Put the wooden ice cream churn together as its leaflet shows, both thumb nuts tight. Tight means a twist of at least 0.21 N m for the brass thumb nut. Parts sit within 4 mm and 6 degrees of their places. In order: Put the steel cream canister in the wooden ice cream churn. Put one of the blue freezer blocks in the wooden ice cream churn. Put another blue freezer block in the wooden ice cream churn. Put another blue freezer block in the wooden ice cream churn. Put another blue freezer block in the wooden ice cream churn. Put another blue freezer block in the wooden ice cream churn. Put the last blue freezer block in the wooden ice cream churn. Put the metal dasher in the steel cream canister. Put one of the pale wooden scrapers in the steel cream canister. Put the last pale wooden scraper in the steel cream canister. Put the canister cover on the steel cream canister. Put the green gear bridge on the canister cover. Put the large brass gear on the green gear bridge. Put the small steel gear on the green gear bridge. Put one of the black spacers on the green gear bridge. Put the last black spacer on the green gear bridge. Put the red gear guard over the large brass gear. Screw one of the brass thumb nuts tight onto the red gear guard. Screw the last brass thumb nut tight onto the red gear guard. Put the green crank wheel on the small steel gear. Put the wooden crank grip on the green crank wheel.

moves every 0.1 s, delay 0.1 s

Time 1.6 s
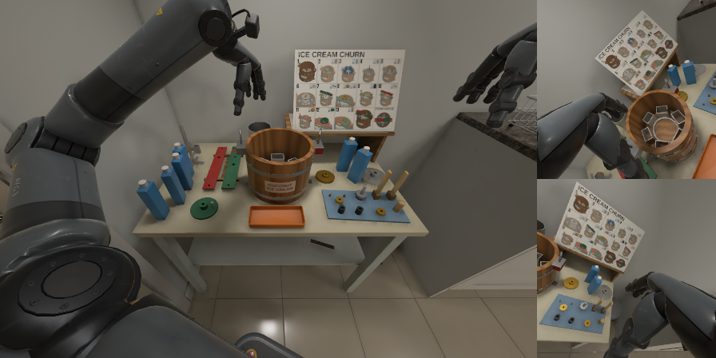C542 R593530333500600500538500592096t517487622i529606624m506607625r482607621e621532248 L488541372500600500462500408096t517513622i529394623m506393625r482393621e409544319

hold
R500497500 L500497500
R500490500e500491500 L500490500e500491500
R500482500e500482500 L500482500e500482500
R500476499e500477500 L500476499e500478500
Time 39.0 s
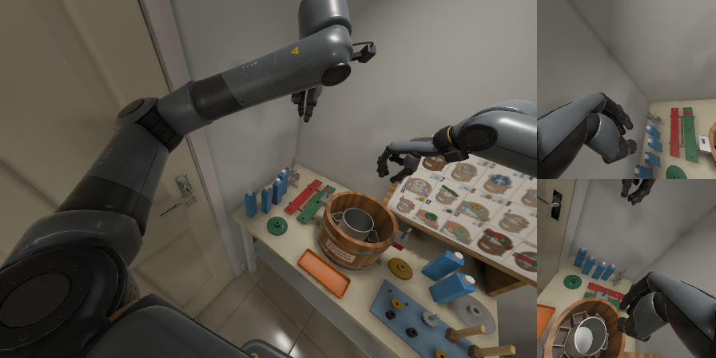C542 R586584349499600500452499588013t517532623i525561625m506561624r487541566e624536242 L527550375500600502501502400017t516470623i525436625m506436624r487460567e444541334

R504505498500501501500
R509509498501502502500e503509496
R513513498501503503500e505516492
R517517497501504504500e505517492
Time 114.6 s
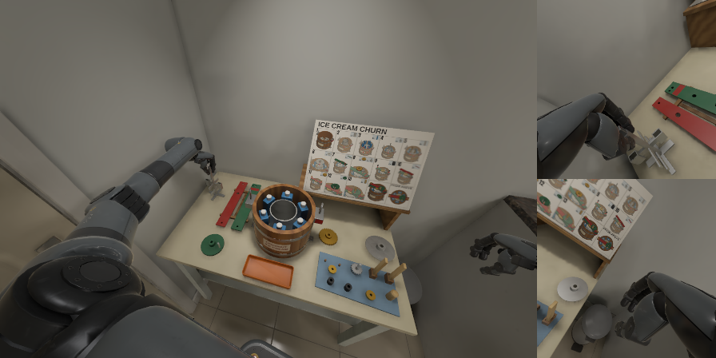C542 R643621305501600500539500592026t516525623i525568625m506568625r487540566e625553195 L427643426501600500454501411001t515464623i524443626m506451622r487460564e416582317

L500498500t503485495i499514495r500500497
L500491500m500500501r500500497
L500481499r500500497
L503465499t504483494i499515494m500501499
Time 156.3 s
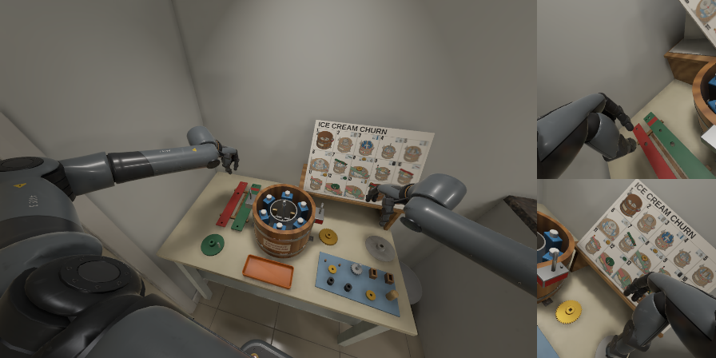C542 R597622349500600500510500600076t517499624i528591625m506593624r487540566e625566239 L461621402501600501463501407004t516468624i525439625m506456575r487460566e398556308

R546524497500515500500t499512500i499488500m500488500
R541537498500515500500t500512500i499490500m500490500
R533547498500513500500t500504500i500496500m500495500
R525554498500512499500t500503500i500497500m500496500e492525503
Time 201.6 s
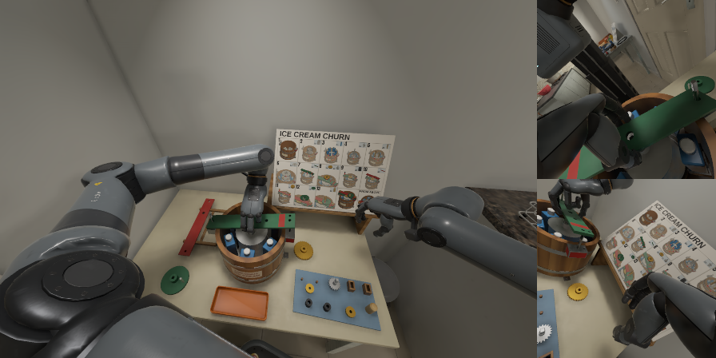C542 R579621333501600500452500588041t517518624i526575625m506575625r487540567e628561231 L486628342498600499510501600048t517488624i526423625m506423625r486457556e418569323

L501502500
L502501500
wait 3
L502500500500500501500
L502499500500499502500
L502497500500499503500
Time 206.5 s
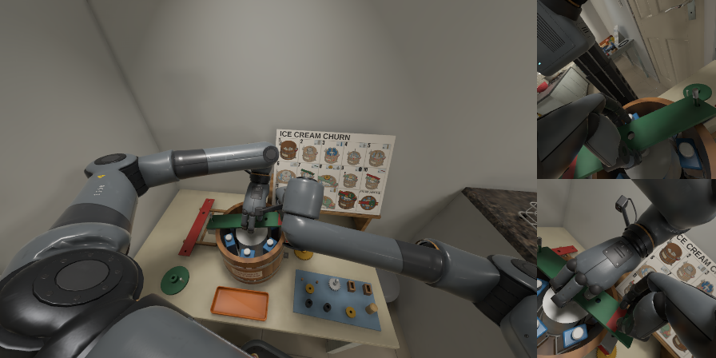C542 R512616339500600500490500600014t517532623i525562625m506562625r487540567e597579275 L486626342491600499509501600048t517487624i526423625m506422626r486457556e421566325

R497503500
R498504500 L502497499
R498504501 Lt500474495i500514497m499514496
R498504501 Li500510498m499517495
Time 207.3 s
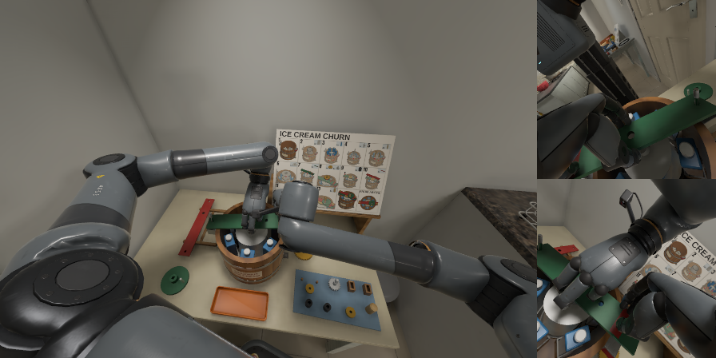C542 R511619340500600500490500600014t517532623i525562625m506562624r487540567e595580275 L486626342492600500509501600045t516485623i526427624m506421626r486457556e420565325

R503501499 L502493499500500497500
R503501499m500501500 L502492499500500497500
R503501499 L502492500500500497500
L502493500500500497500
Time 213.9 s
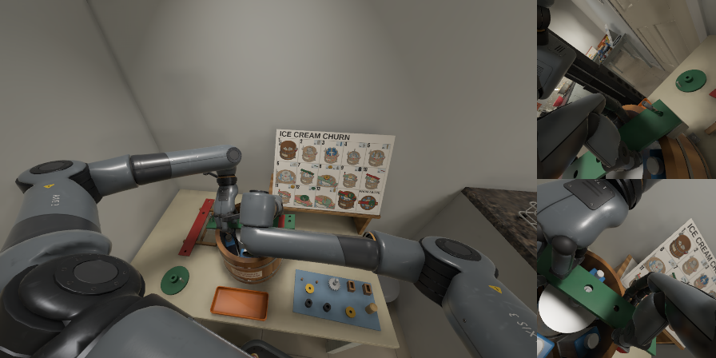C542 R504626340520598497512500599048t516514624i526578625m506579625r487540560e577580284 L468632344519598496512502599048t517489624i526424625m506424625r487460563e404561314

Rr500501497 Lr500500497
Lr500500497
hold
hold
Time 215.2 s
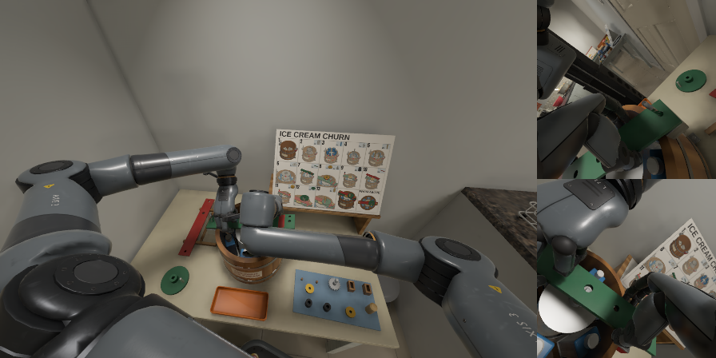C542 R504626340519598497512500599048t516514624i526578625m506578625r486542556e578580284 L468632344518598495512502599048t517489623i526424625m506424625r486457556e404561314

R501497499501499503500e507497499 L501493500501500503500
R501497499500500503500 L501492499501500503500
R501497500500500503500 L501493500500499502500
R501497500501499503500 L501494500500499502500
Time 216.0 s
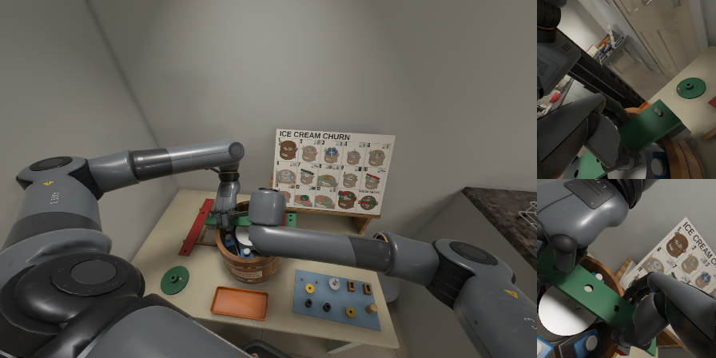C542 R505624340511599499511500599048t517514624i526578625m506578625r486542556e582580282 L468627344510599497510501599048t516489623i526425625m506424625r486457556e404560315

R501498500500499503500 L501494500500499503500
R501498501500500503500 L501494500500499503500
R501498500501500503500 L501494499500500503500
L501496499
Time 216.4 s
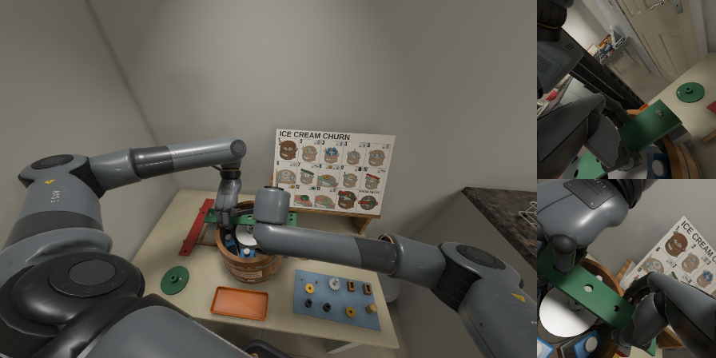C542 R505623341506600499510500599048t517514624i526578625m506578625r486542556e584581281 L468624344506600497509502600048t516489623i526425625m506424625r486457556e405559315

hold
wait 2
R500500500
R500501500499500501500 L501500499500499501500
R500502499t504528495r500501500 L501501499e502497502
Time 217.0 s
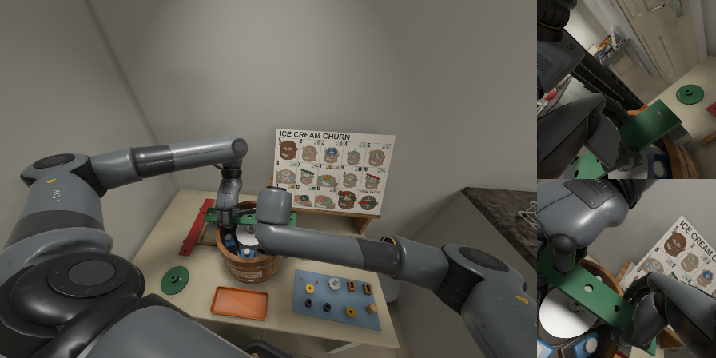C542 R505623341505600499510500600048t517514624i526578625m506578625r486542556e585581281 L468624344504600497509502600048t516489623i526425625m506424625r486457556e406559316

R500504499500500501500 L501502500500500501500
R500505499501500502500 L501502500500500502500
R500505499 L501502499
R500505499500500501500 L501502500501500501500
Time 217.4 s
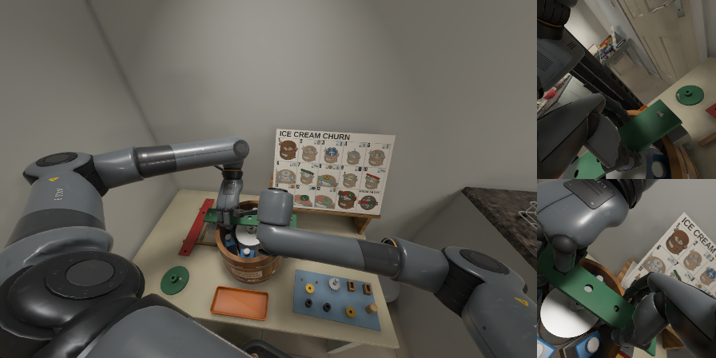C542 R505625340503600499510501600048t517514624i526578625m506578625r486543556e586583280 L468625344502600497509503600048t516489623i526425625m506424625r486457556e407559317

R500505500500500501500 L500503500501500501500
R500505500500500501500 L500504499500500501500
R500505499500500501500 L501504499500500501500
R500505499 L501504499
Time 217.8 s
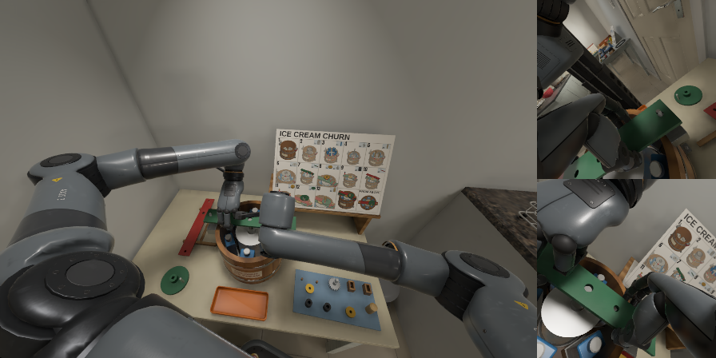C542 R505627340501600499510501600048t517514624i526578625m506578625r486543556e586584279 L468627344500600498509502600048t516489623i526425625m506424625r486457556e407560317

R500505499 L501504499
R500505500 L500505500
R500505500 L500505500
R500505500 L500505499
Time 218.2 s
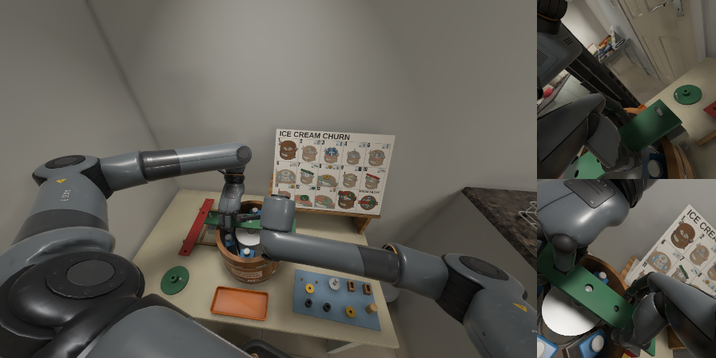C542 R505630340501600499510501600048t517514624i526578625m506578625r486543556e586585278 L468629344500600498509502600048t516489623i526425625m506424625r486457556e407561317

R500505499 L500504499
R500504499 L500504500
R500504499 L501504500
R500505500 L501505499
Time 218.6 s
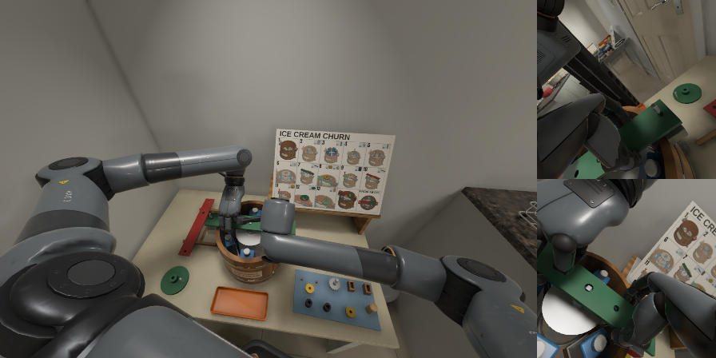C542 R505632340501600499510501600048t517514624i526578625m506578625r486543556e586586278 L468632344500600498509502600048t516489623i526425625m506424625r486457556e408563317

R500505500 L500505499
R500505500 L500505500
R500505499 L500504500
R500505499 L500504499t503472496
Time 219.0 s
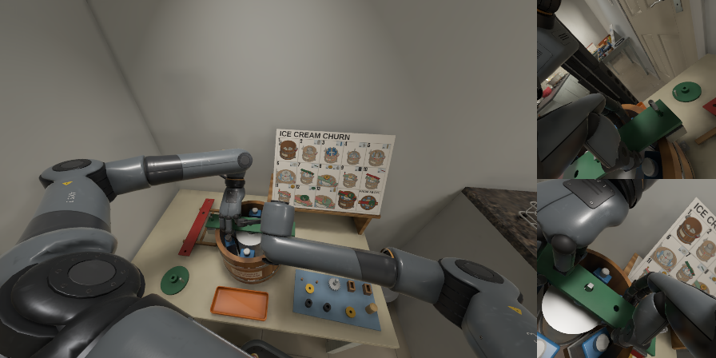C542 R505635340501600499510501600048t517514624i526578625m506578625r486543556e586587277 L468634344500600498509502600048t516489623i526425625m506424625r486457556e408564317

R500505499 L500505499
R500504500e500499500 L500505500
R500502500e500498501
R500501500e500499500
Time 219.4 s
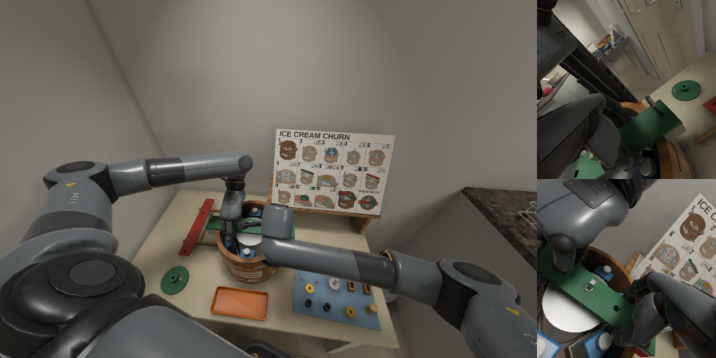C542 R505637340501600499510501600048t517514624i526578625m506578625r486543556e585587277 L468636344500600498509502600048t516489624i526425625m506424625r486457556e408565317

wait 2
Rt502524495i499488498m500489497 L501501500t503476496i499511498m500512496
Rt501510499i500495500m500495499 Lt501490500i500505500m500505499
Rt500499500i500501500m500501500 Lt500501500i500499500m500499500
Rt500499500i500501500 Lt500501500i500499500m500499500
Rt500498500i500502500m500502500 Lt500501500i500498500m500498500
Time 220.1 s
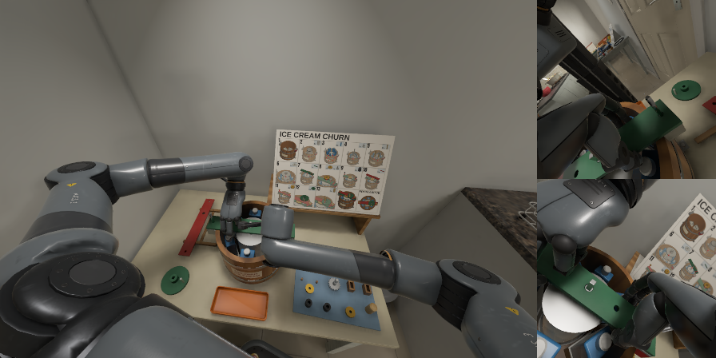C542 R505638341501600499510501600052t517512624i527580625m506580625r486543556e585587278 L468637344500600498509502600052t516491624i526423625m506423625r486457556e409565318

R500501500t500498500i500502500m500502500 L500501500t500502500i500498500m500498500
Rt500496500i500504500m500504500 Lt500504500i500495500m500495500
Rt500495500i501505500m500505500r500498504 Lt500505500i501491500m500492500r500501505
Rt500497500r500499505 Lt500502500i501493500r500503506
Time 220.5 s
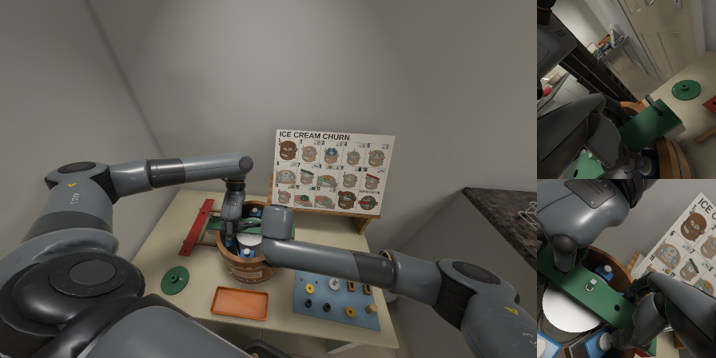C542 R505638340501600499510501600059t517508624i527584625m506584625r486543557e585587277 L468637344500600498509502600060t516495624i527418625m506418625r486458557e409565317

Rr500499505 Lt500498500r500502508
R500499500r500499506
R500493500 Lr500500504
R500484500t500499500i500502500m500502500r500499504 L500499500
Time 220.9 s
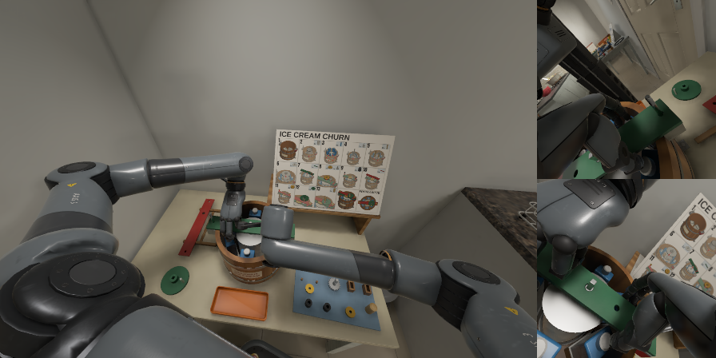C542 R505637340501600499510501600063t517507624i527586625m506586625r487541564e585587277 L468637344500600498509502600062t516493624i527415625m506414625r487460565e408565317

R504478499502498500500t500493500i501508500m500508500 L500492500500499500500
R510477498503496500500t500488500i501513500m500513500 L500484500500498500500r500500501
R521483496504495500500t500485499i501512500m500515500e525490491 L500481502500493500500
R531493495506494499500e533491483 L500482505500486501500
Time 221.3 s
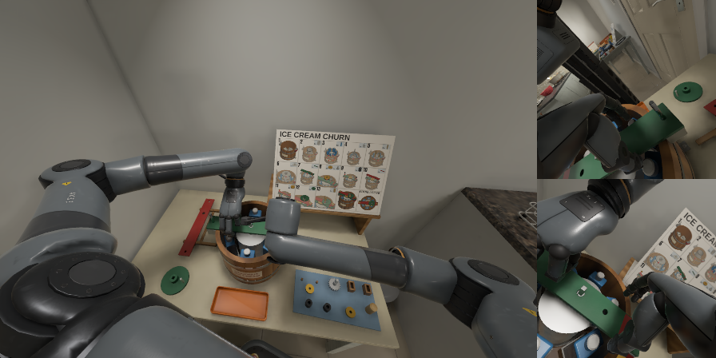C542 R510628340501600503505497600086t517496624i528598625m506598625r487541566e592583276 L468631344500600498504502600062t516493624i527414625m506414625r487460567e407562317

R540499494507493499500i500503500e539493473 L500485510500480500500
R545501493507492499500i500503500e541493465 L499487516500476500500
R541508494507492499500e535495465 L498488521499472500500
R534518495506493498500 L498489525500468499500
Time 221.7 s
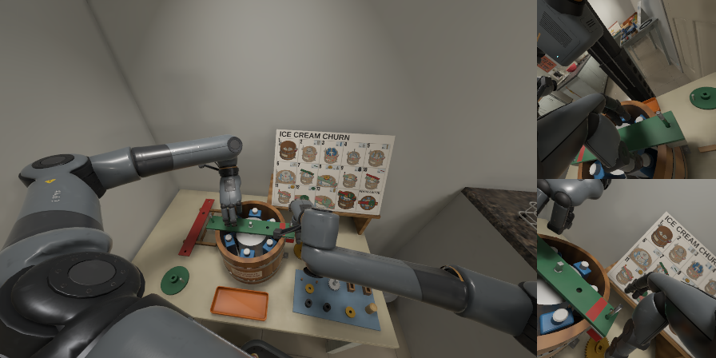C542 R528629338501599515493485599096t517490623i529603625m506603625r487541566e609580262 L468625351500600498468502595062t516493624i527414625m506414625r487460567e404558315

R525533497505495498500 L497492527500466500500
R518548498504496499500 L496494529500465500500
R511558498504496499500e498523482 L496495530500465499500
R506561498503497499500e491525487 L497495530501466499500
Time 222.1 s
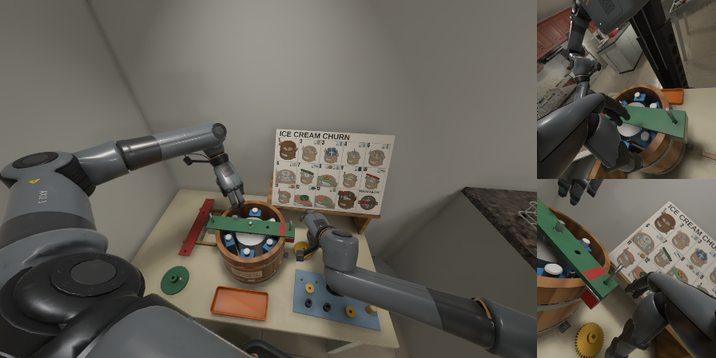C542 R537648337502598522485479597096t517490623i529603625m506603625r487541566e612587252 L467622363502600498424503565062t516493624i527414625m506414625r487460567e402556312

R502558498502497500500e486527490 L497496530501466500500
R500553499502498500500e485527491 L496497530501466500500
R500541500502499500500e486522494 L496498530501466500500
R499528499e490514496 L496498531501466500500
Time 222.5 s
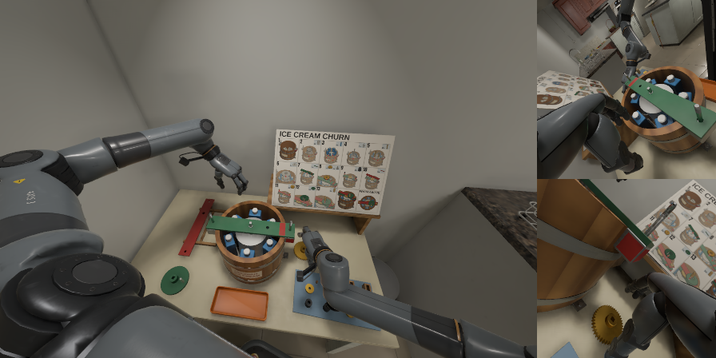C542 R537672337502597525482476595096t517490623i529603625m506603625r487541566e606598248 L465620379502600499401502512062t516493624i527414625m506414625r487460567e400553310

R500515500e494507498 L497499531501466499500
R500505500500500500500e498503499 L497500531501466499500
R500500500 L497500530501466500500
L497500530501467500500
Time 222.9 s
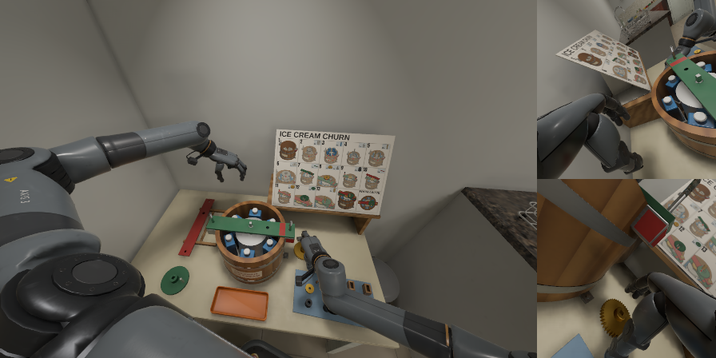C542 R537674336502597525482476595096t517490623i529603625m506603625r487541566e605600248 L464620391503600500406503466062t516493624i527414625m506414625r487460567e399551309

L497500528501470500500
L498500524501474500500e503496503
L499501517501481500500
L500503509501489501500
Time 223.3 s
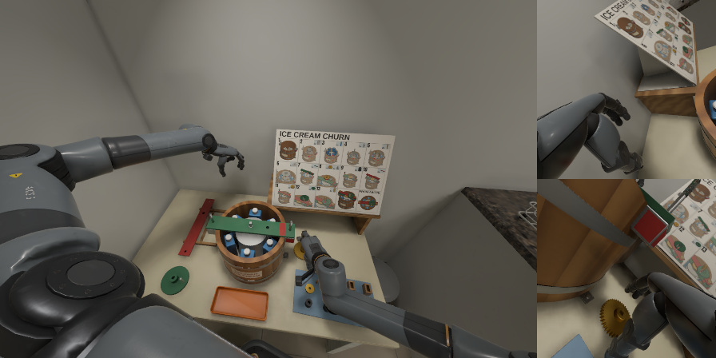C542 R537674336502597525482476595096t517490623i529603625m506603625r487541566e605600248 L462620402503600501426503432062t516493624i527414625m506414625r487460567e400550310

L500504503501495501500
L501501501
hold
hold
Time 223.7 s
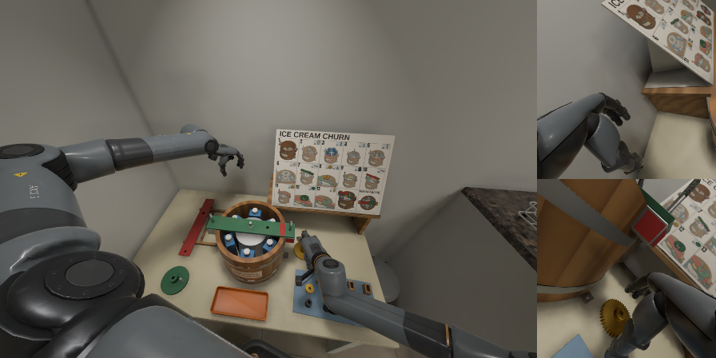C542 R537674337502597525482476595096t517490623i529603625m506603625r487541566e605600248 L462621403502600502430503429062t516493624i527414625m506414625r487460567e400551311

R501506504
R501512508
R501511510500500499500
R501508511
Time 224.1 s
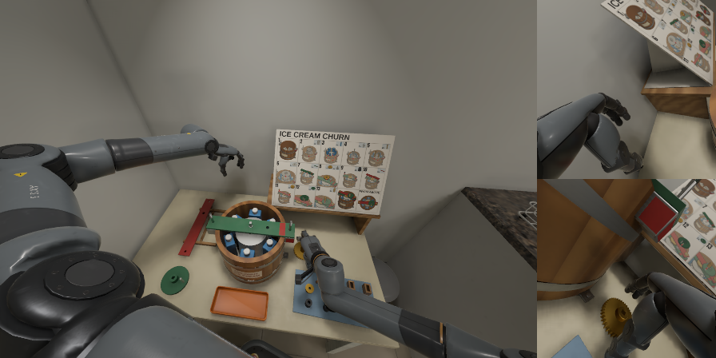C542 R537678339503597524482476595096t517490623i529603625m506603625r487541566e602602249 L462621403502600502429503429062t516493624i527414625m506414625r487460567e400551311

R501504510499500500500
R501502508498500501500
R501502505497500501500
R501502502496500500500
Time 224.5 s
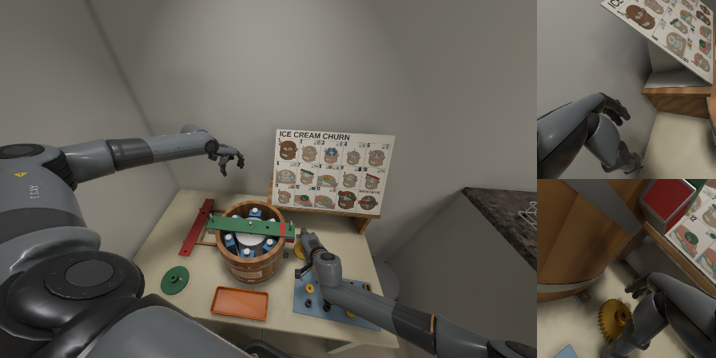C542 R538680343502598522482479596096t517490623i529603625m506603625r487541566e600601252 L462621403502600502429503429062t516493624i527414625m506414625r487460567e400551311

R500502501495500500500
R500503501494500501500
R501503502495500501500
R500502501495500500500 L500500500
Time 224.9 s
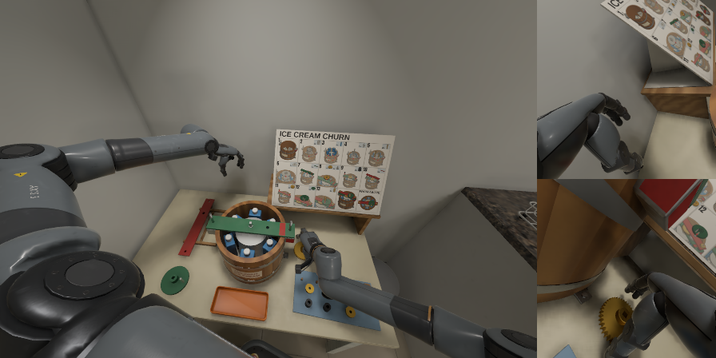C542 R538681343502599514482487597096t517490623i529603625m506603625r487541566e600599255 L462621403502600502429503429062t516493624i527414625m506414625r487460567e400551311

R500502501495500500500
R500503501495500501500
R500502501495500501500e499491511
R500502501495500500500
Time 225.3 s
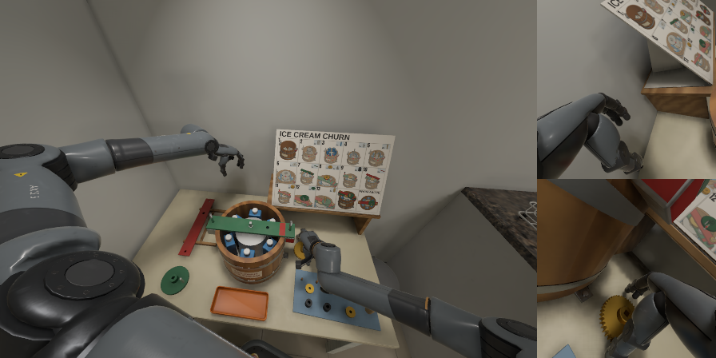C542 R538683343501600506482494598096t517490623i529603625m506603625r487541566e600596259 L462621403502600502429503429062t516493624i527414625m506414625r487460567e400551311

R500502501495500500500
R500502501496500501500t500506501i500497500m500497500
Rt500508501i499495500m500495500
R500500499499500500500i500495500
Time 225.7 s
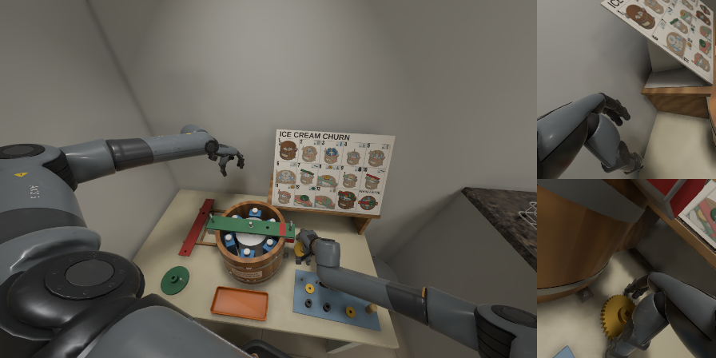C542 R538683344500600501482499598089t517495624i528599625m506600625r487541566e599594262 L462621403502600502429503429062t516493624i527414625m506414625r487460567e400551311

R500500499t500505500i500496500m500495500
Rt500504500i500495500m500495500
Rt500504500i500495500m500495500
Rt500499500i500495500m500495500
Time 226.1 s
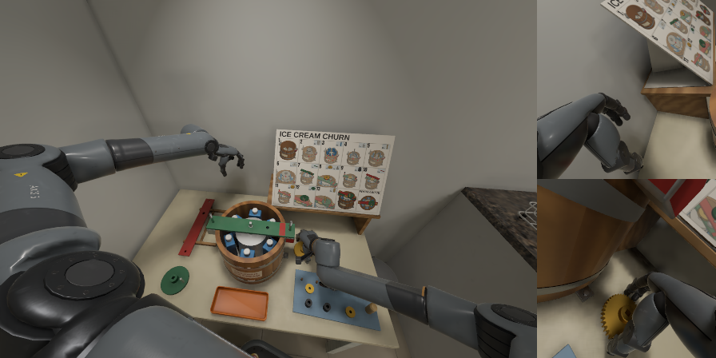C542 R538684343500600500482500598078t517500624i528593625m506594625r487541566e599594262 L462621403502600502429503429062t516493624i527414625m506414625r487460567e400551311

Rt500499500i500495500m500495500
Ri500495500m500495500
Rt500505500i500498500m500498500
Rt501515501i500495501m500495500r500500498
Rt501524500i499491500m500491499r500500497
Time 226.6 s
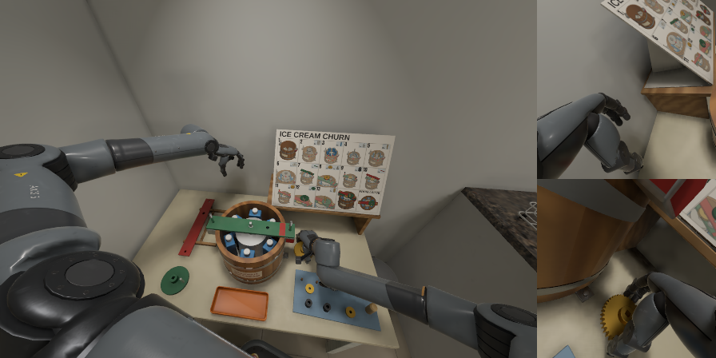C542 R538684343500600500482500598075t517500623i528590625m506591625r487541566e599594262 L462621403502600502429503429062t516493624i527414625m506414625r487460567e400551311

Rt501526500i499489501m500489499
Rt501526499i499487500m500488499r500500497
R500499500m500487499r500500497
R500494498
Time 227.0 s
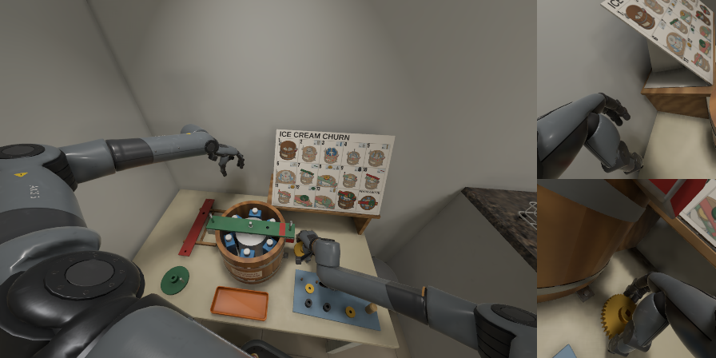C542 R538684343500600500482500598072t516502624i528590625m506591625r487541562e599594262 L462621403502600502429503429062t516493624i527414625m506414625r487460567e400551311

R499489494r500500497
R498483487
R498477483
R499463488t502525499r500501498
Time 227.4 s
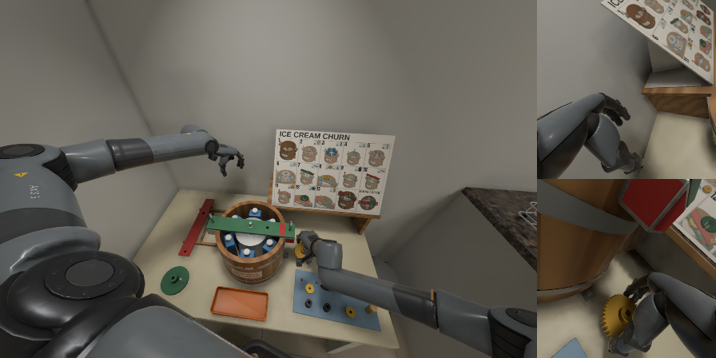C542 R537677338500600500482500598072t516502624i528590625m506591625r487541559e604592259 L462621403502600502429503429062t516493624i527414625m506414625r487460567e400551310

R499450496e517472503
R499441500e517465507
R500436501r500501499e516462506
R500433501e513462505
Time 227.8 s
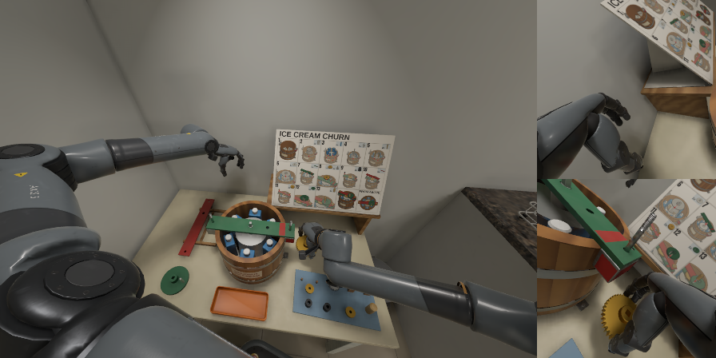C542 R537653337500600500482500598072t516502624i528590625m506590625r487542558e611578260 L462621403502600502429503429062t516493624i527414625m506414625r487460567e400551310

R499432500e511461504
R499434499e509461503
R498437500e505464504
R491449501e500473507
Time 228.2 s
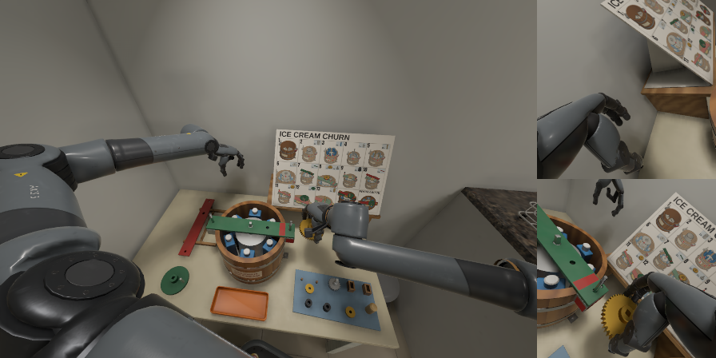C542 R537625337500600500482500598072t516502624i528590625m506590625r486542557e615562262 L462621403502600502429503429062t516493624i527414625m506414625r487460567e400551311

R481464502500501500500e492481515
R468480504
R456492505
R445497506500501500500
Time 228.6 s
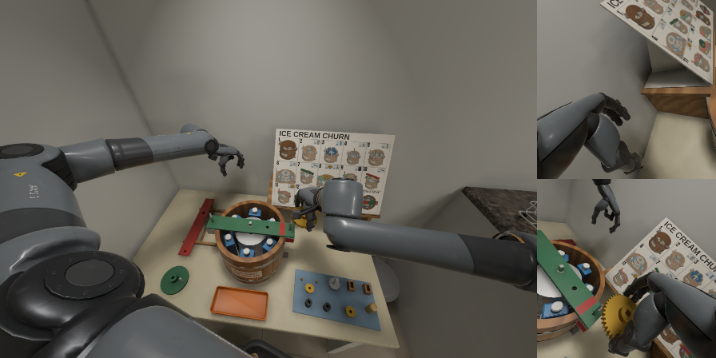C542 R524615339500600500483500599072t516502624i528590625m506591625r486542557e608558271 L462621403502600502429503429062t516493624i527414625m506414625r487460567e400551311

R438498506e455506538
R436498505500501500500e449503536
R440498504e448504530
R450500503501501500500e456503521
